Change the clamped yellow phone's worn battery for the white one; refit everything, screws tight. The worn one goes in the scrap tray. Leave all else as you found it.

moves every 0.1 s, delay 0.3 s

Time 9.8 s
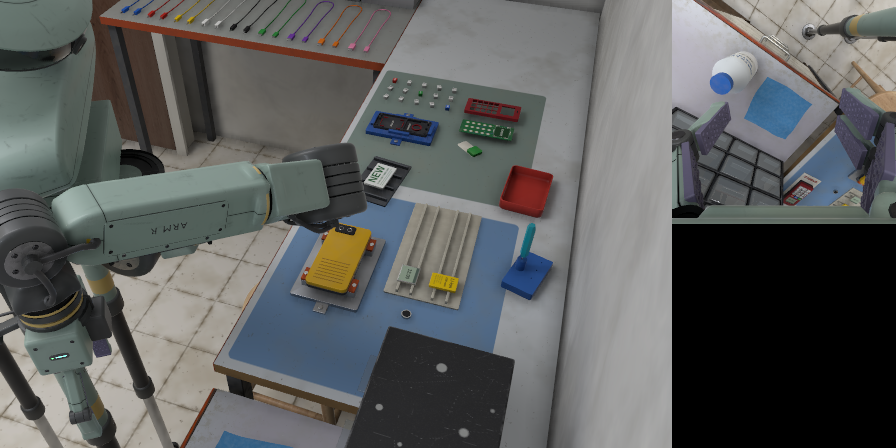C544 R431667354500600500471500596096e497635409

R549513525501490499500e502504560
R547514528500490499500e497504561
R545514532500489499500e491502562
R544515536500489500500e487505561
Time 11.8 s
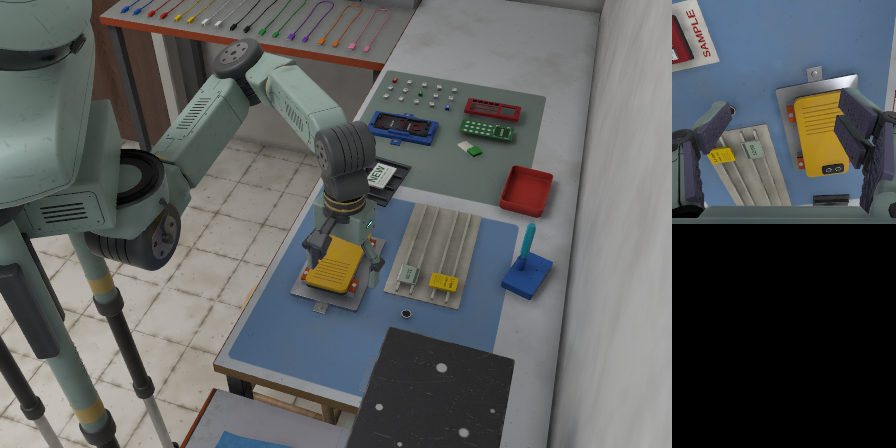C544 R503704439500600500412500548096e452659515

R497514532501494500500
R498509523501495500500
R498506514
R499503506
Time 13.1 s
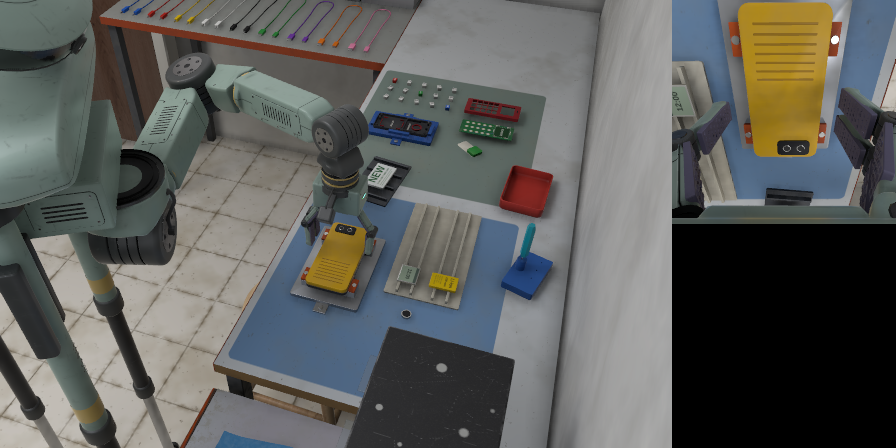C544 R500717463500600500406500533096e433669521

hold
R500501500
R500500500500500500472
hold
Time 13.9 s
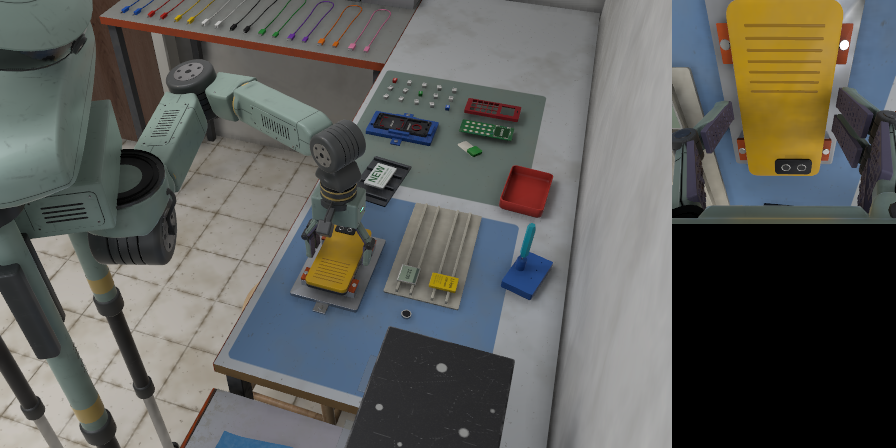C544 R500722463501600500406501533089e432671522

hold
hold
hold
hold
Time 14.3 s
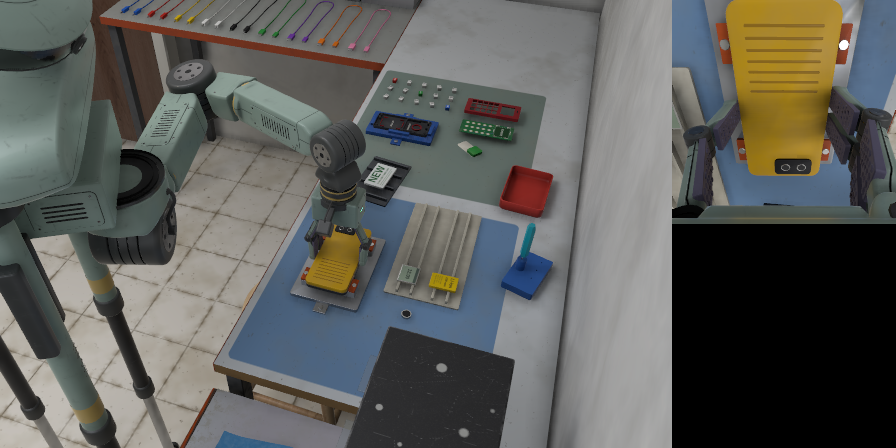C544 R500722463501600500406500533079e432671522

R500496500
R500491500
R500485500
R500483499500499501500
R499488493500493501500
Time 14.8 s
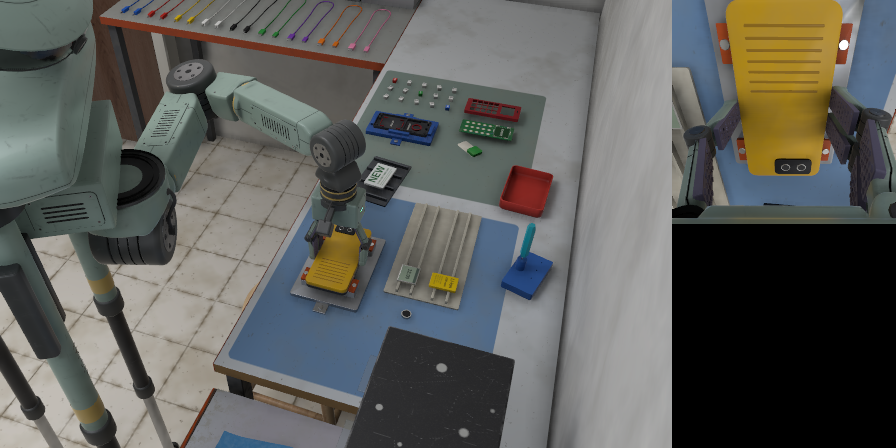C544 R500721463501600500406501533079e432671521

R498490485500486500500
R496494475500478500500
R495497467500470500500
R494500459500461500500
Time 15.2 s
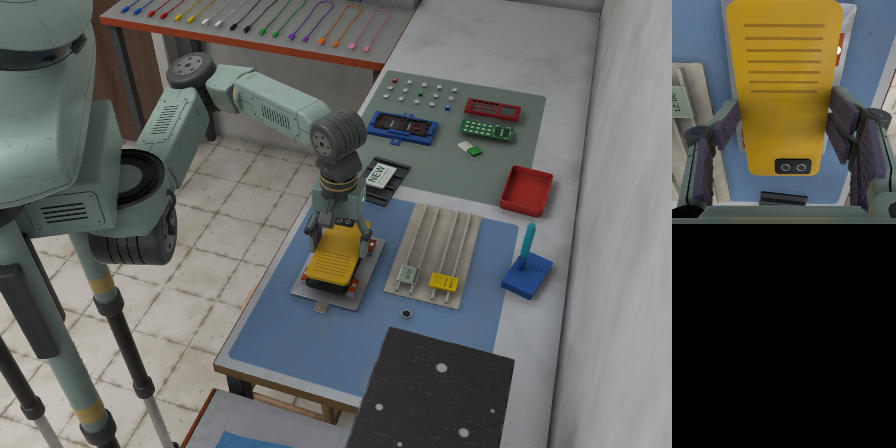C544 R500716461500600500403500526079e433667521

R493502452499455500500
R492503449499452500500
R492504448499452499500
R492507451499454499500e539478476
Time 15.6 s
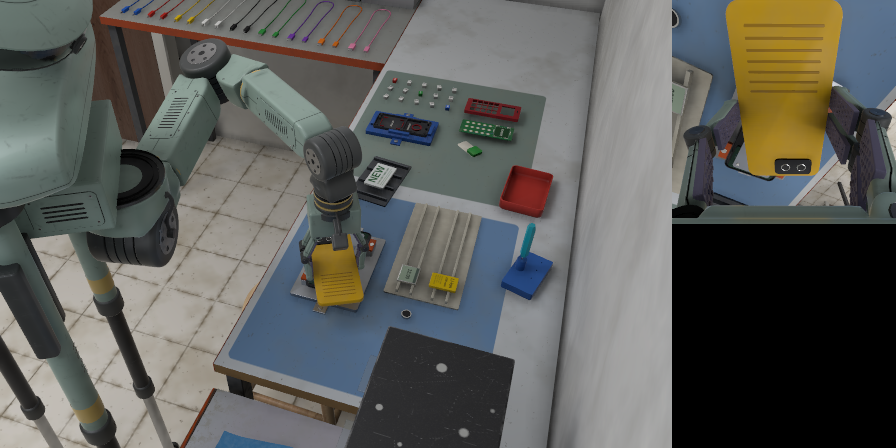C544 R498715446500600501403500478079e442659518

R494510456499459500500e542495478
R495516464499466500500e537501481
R496520474499475500500
R497522483499484500500
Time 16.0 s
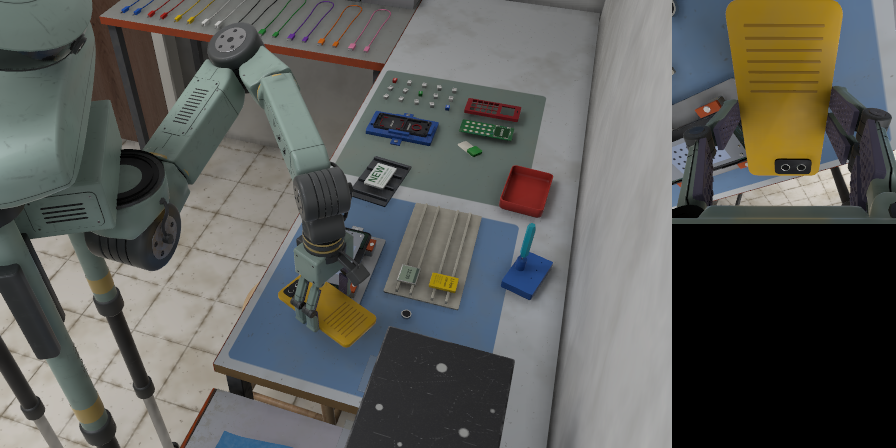C544 R494718423500600501444501417079e463647506

R499520492499492500500
R500517497
R500511500
R500505501
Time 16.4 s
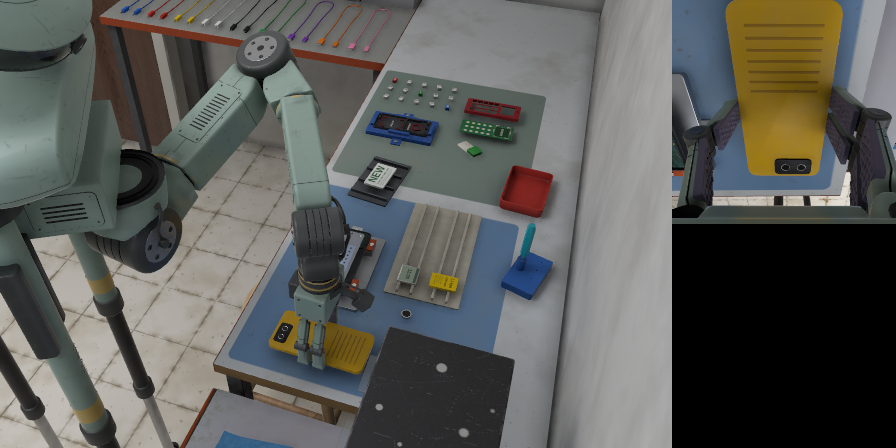C544 R493726415500600501467501406079e472647500

hold
R500500500
hold
R500500500500500500517
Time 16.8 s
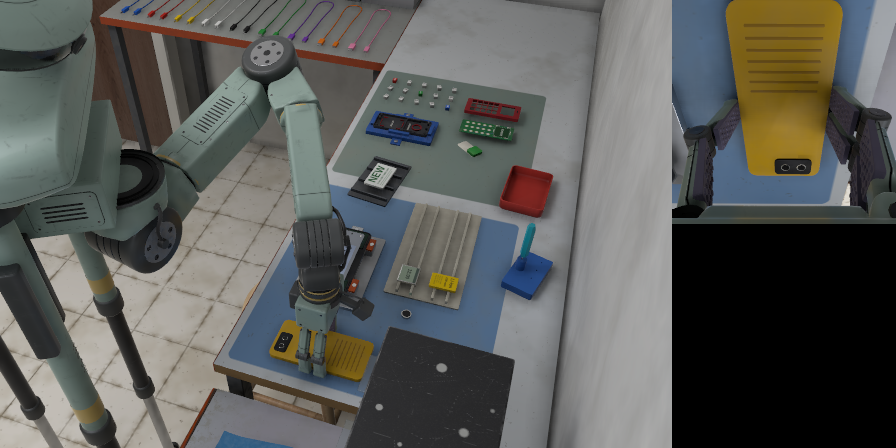C544 R493729415500600500467500406079e473649500

hold
hold
hold
hold
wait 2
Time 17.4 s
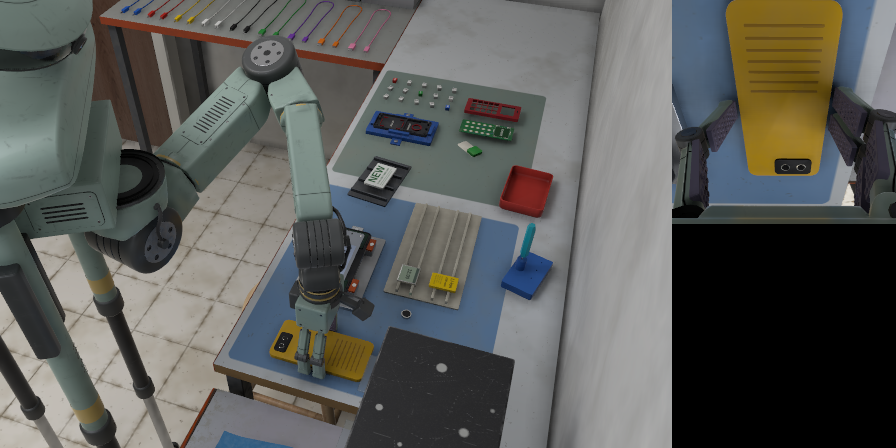C544 R493729415500600500467500406091e473649500

hold
R500494500
R500487500
R501474500500501500500e498506503
R503463501e497507505
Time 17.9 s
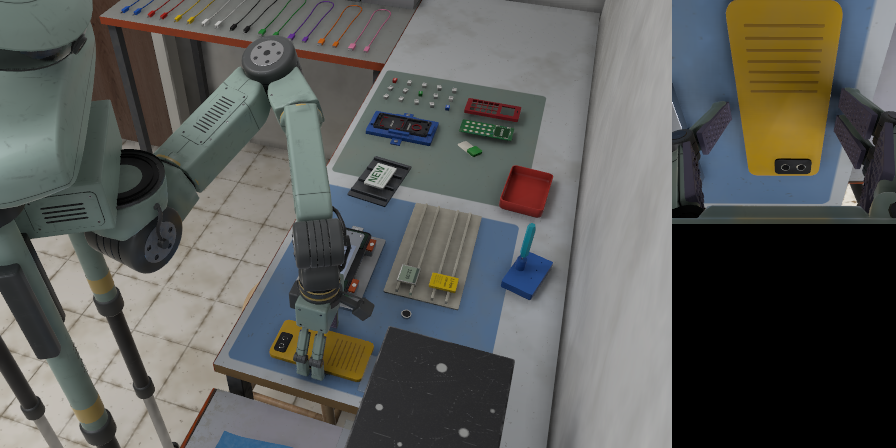C544 R493729415500600500467500406096e473649500

R507454503500504500500e494497503
R512448504501508500460e494489501
R521448507501514500460
R530455510500521500460
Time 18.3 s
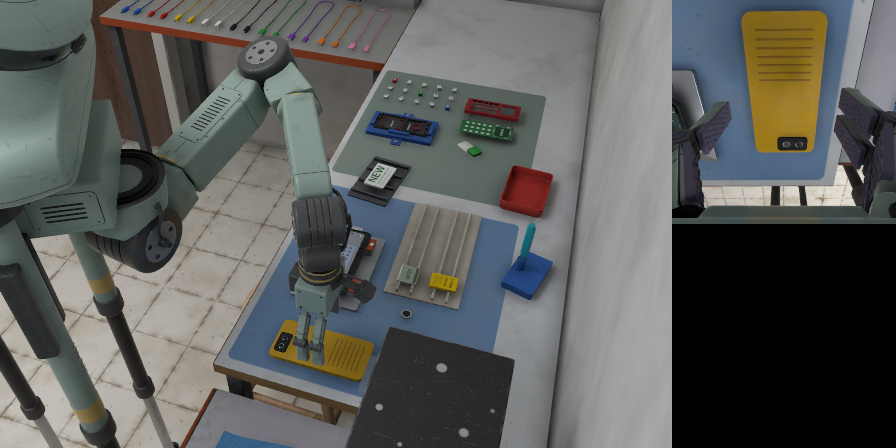C544 R494717415500600500466500406096e471649502

R540469514500527501460
R548481517501532501460
R554491519501536500463
R556498519500537500500e513507493
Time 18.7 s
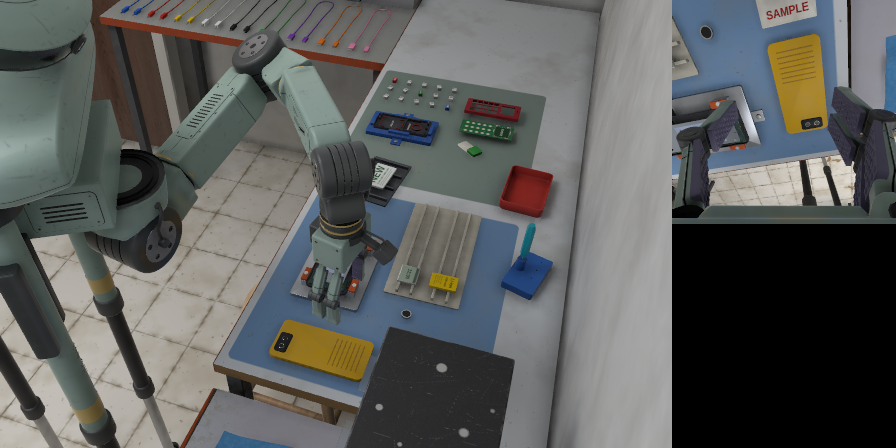C544 R503697418500600500444500417081e470647502

R555501519500537499500e512502491
R555500519500537499500e512498489
R556500520500537499500e514497486
R556500520501537499500
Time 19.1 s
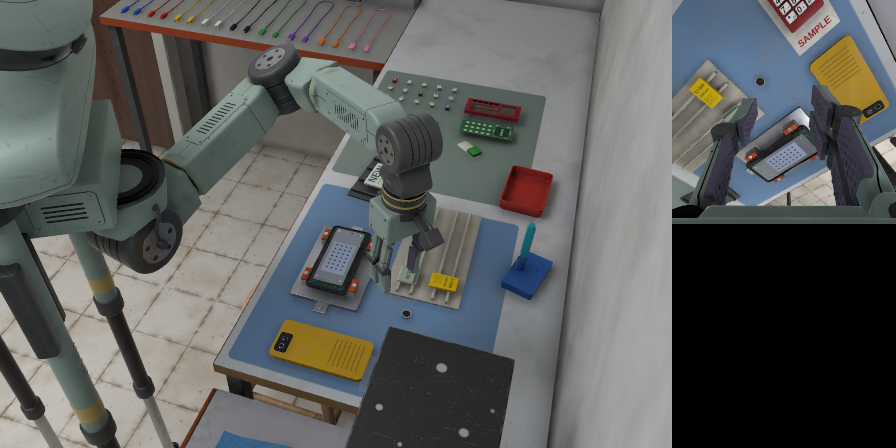C544 R526693426499600500411499455046e476652499

R555502519501537498500
R555504519500537499500
R550509518500534499500
R544514515501530499500
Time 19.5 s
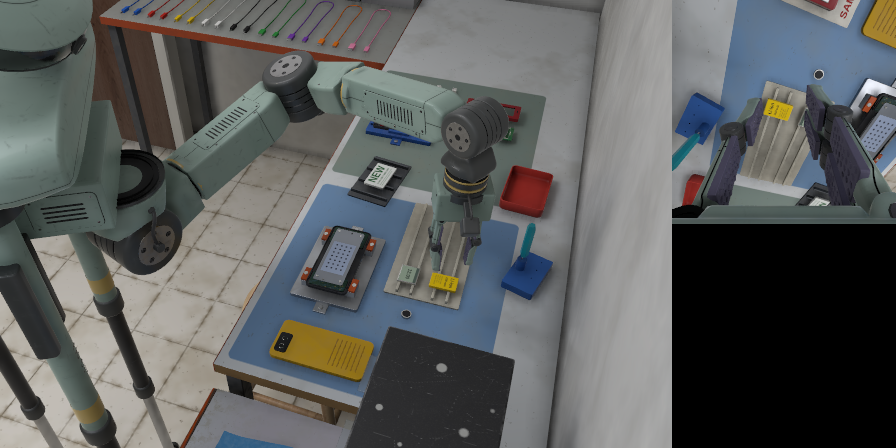C544 R552693435499600500401499514040e485653491

R533520512501522498500
R522523507500514498500
R512520504500508498500
R505513501
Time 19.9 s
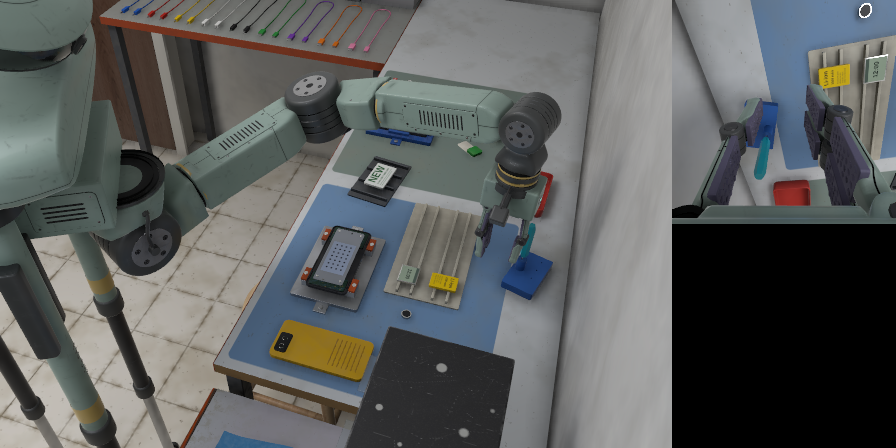C544 R570698441499600500415499553040e493658483

R502507501
R501503501501500500500
R500501500
hold
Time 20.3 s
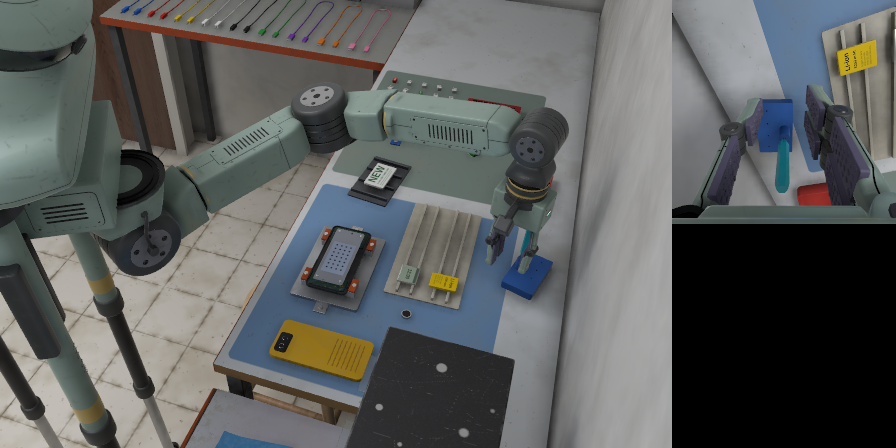C544 R573704442500600500420501559040e494661483

hold
hold
R502502503
R505504507
R510509513
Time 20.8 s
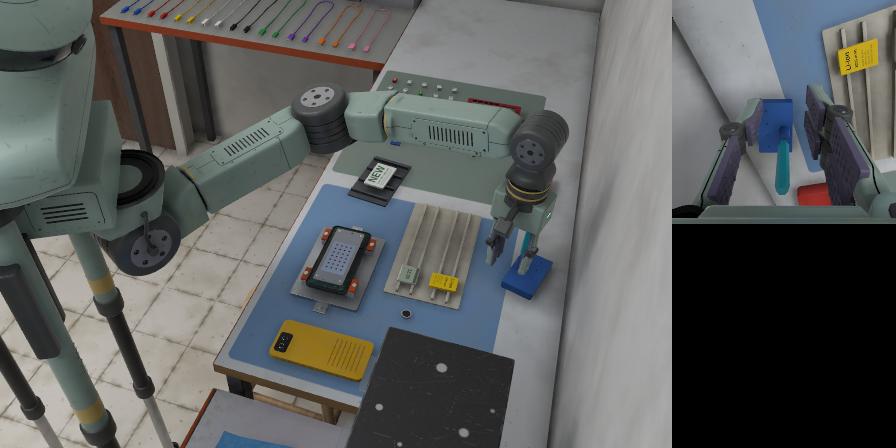C544 R573705442500600500420500559040e494661482

R514513517499499500497
R517517522
R518518524
R516515522
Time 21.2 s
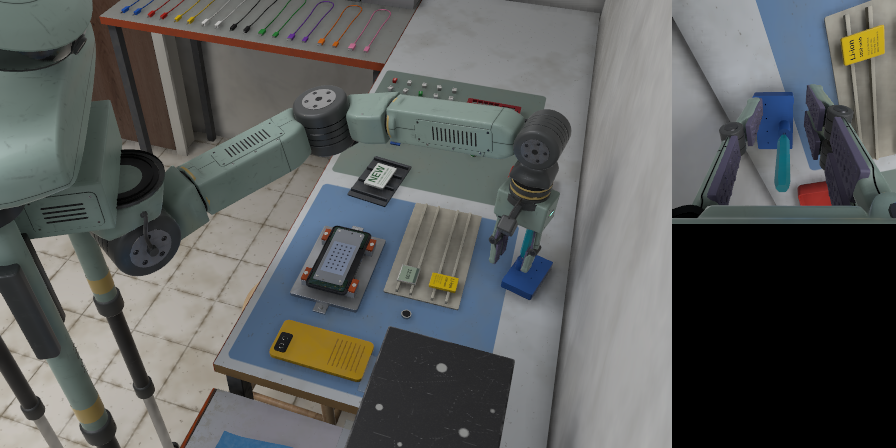C544 R576707446500600500419500559040e495662482

R513511517501500500497
R509508512
R506505508
R503502504500500499500
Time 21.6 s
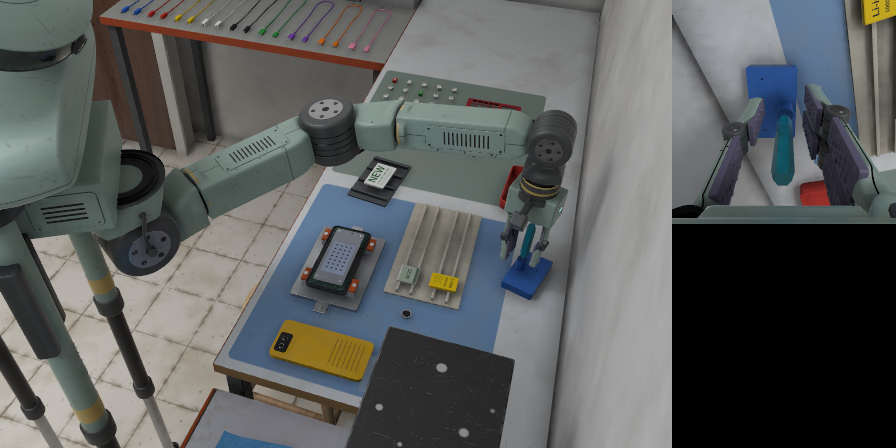C544 R584714456499600500419500559034e497666479

hold
hold
hold
hold
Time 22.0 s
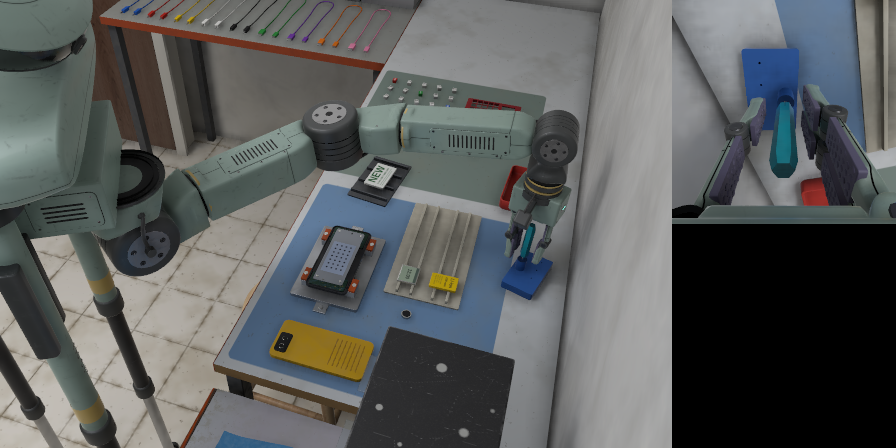C544 R585716458500600500419500559034e498666478

R500500500500500500466
hold
hold
hold
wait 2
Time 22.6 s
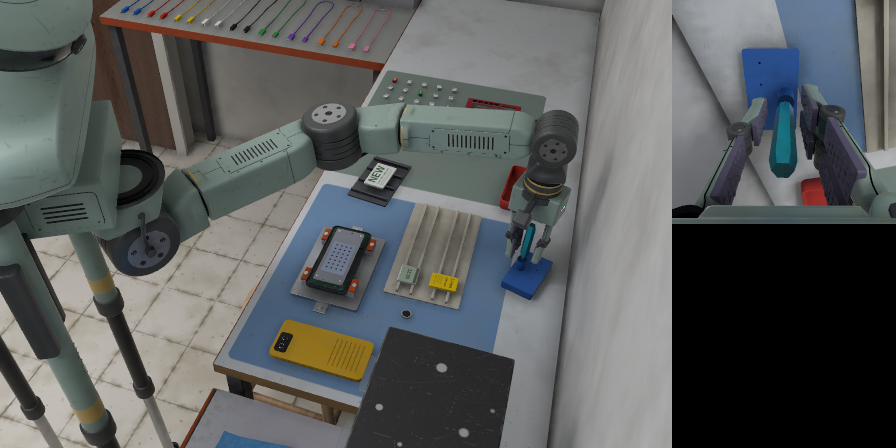C544 R585716458500600500419500559028e498666478

hold
hold
hold
hold
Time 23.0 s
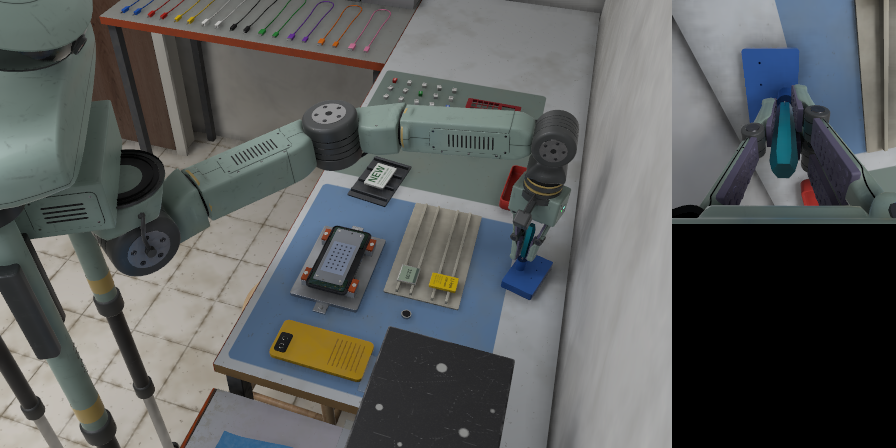C544 R585716458500600500419500559013e498666478

R500494499
R500488499
R500478500
R499472500
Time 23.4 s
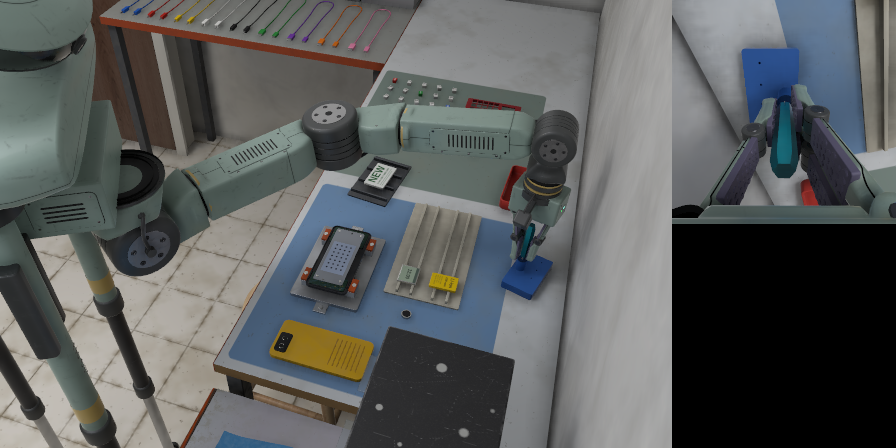C544 R585715458500600500419500559012e498666478

R495473501500502500500
R488482503500506500500
R476489506500512500500
R464493509500517500500
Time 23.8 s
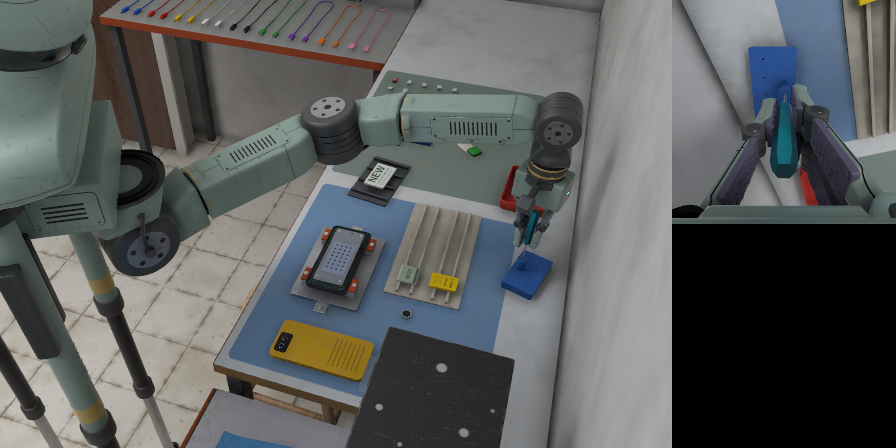C544 R585706458500600500419500559012e498662477

R454496511500522500500
R447498512500525501500e459492542
R446501512499526502500e456492538
R445501512499527502500
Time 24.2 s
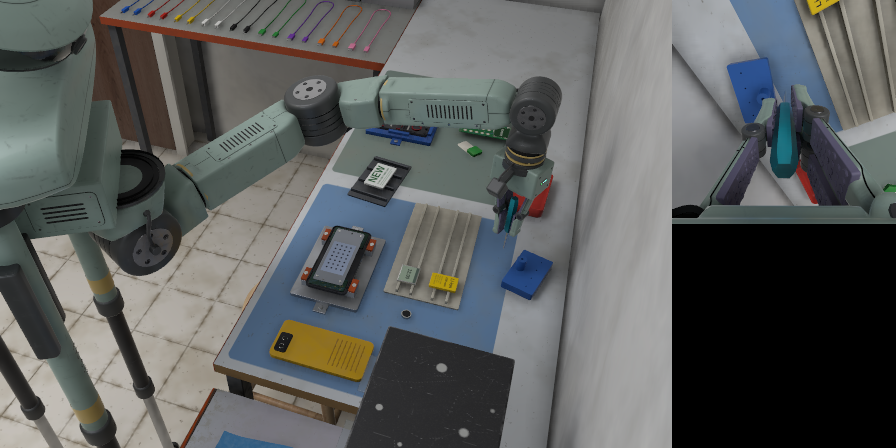C544 R573701461501600501432500574012e491659486

R445501512499527501500
R445501513500526501500e454497527
R444501513500527501500e450490523
R445501512500527502500
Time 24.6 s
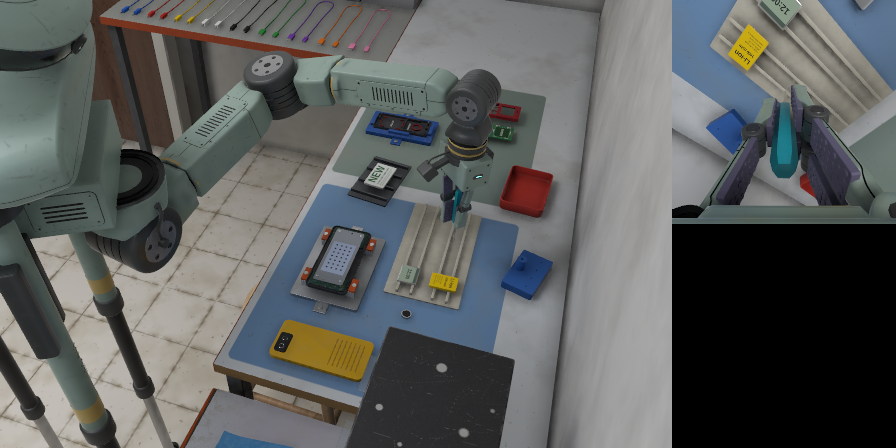C544 R550701466501600500465500594012e472657504

R447502512500526501500
R453503511500523501500
R460504509500519501500
R470504506499515502500
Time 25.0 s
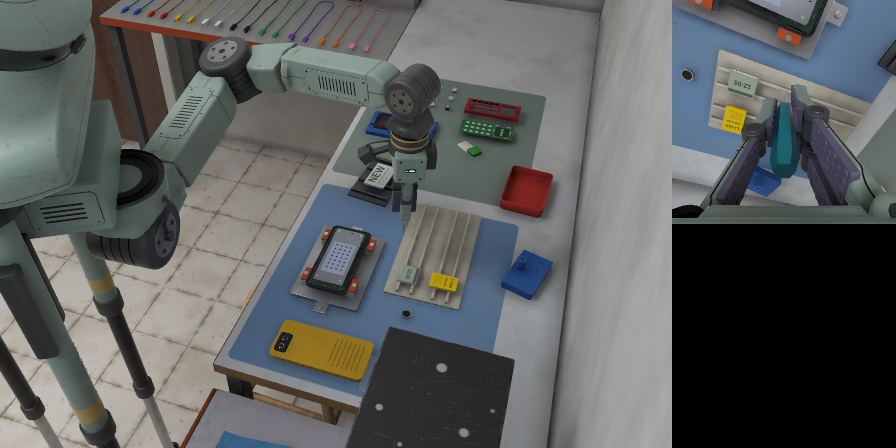C544 R527702471501600500503500600012e452656514

R481504504499510501500
R489505503500506501500
R495503502
hold
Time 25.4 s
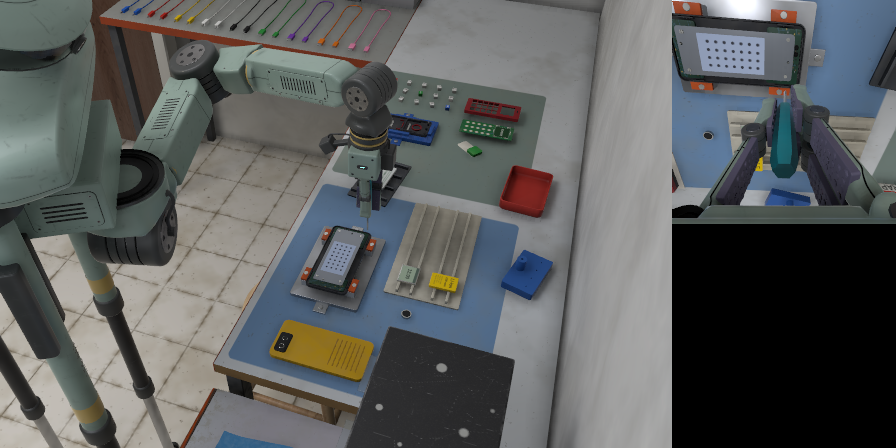C544 R512703475500600500528500596012e437660519

R500500500500500500500
hold
R500501500
R500503500
R500506500
R500506500500499500500
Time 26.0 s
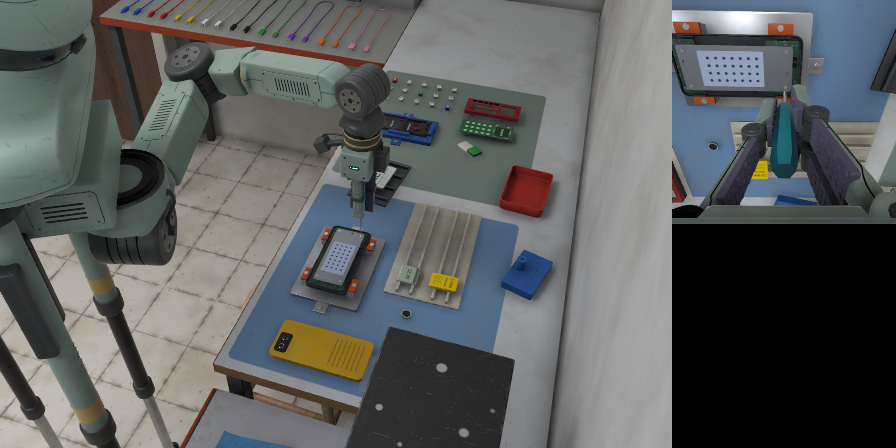C544 R510704475500600500532500595012e434662520

R500506500
R501505500
R501504499
R500502499
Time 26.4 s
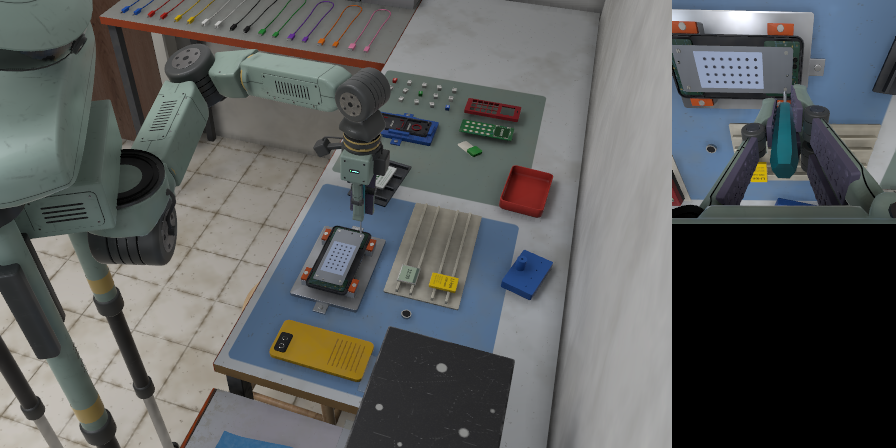C544 R510707476500600500531500595012e434663520

R498501499
R500501500
R502501502
R500501501
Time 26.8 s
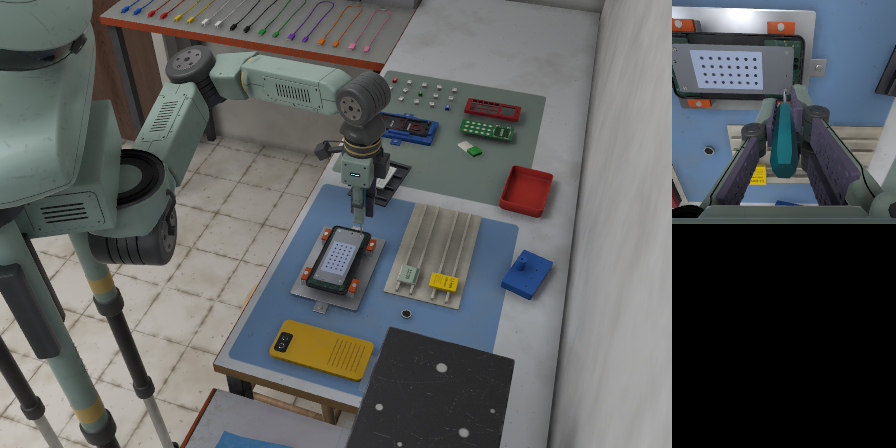C544 R510708475500600500531500595012e434664520

R498501500
R499501500
R502501501
R502501501
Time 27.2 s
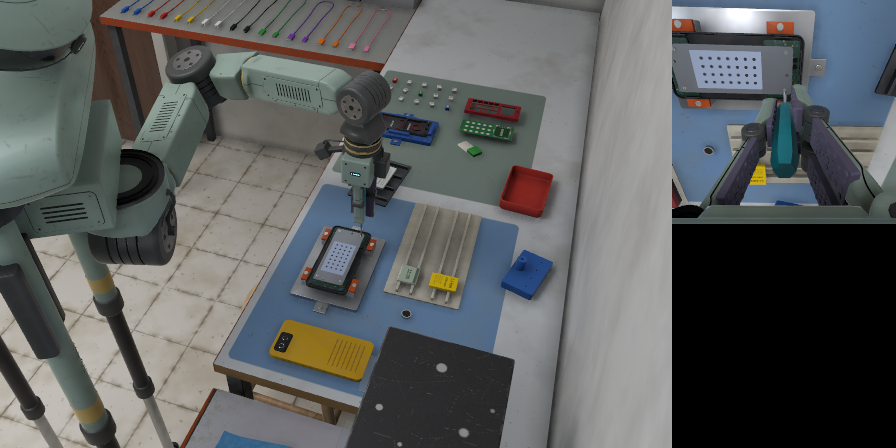C544 R510708476500600500531500595012e434664520

R500501499
hold
hold
hold
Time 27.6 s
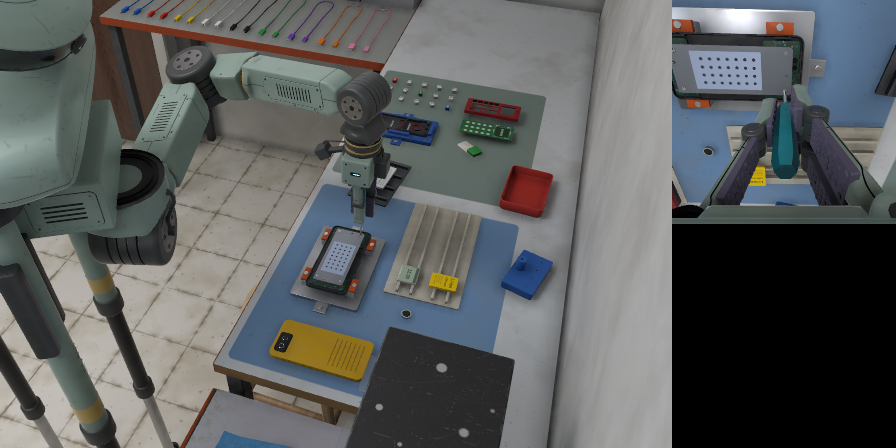C544 R510708476499600500531500595012e434664520

R500501500499477500500
R501501500499454500500
R501501499500444500500
R501501499500444500500
